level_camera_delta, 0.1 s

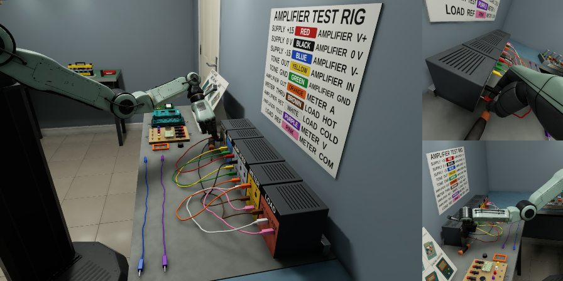R 17 488 1059, 26 96 5, 20 0 -98, 0, tips 19 44 148, 22 70 150, 8 54 75, -13 52 67. Base. Camera 576, 0 44 90, 100 -1 0

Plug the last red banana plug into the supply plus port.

R506497502499500506500t503519494i503480493m500500500r500500500 B500500500
